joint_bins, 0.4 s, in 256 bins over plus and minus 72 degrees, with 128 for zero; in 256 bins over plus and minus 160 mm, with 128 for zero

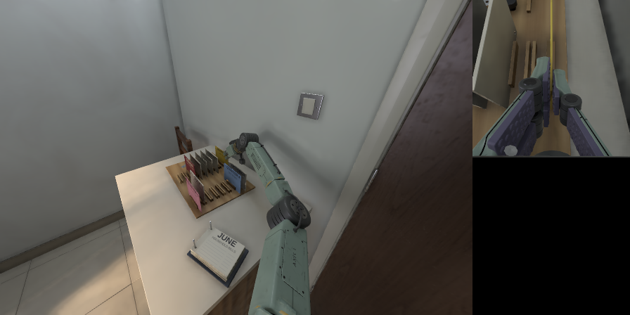R joints 16 80 -61 55 77 -60 -17, 1016 228 104, 51 56 -65, 74 -68 0, 1. Torso joints 617. Base. Camera 245 18 552, 85 17 -50, 20 -98 0

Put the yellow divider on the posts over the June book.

127 132 130 126 129 125 129 0 128 128 128 128
